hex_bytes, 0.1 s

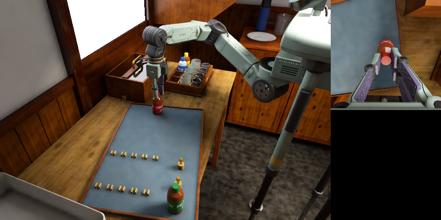R -40 544 865, 0 100 0, 35 0 94, 21. Base. Camera 665, 0 59 80, 100 1 0

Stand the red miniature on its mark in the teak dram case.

800800800800800800E0C800800800
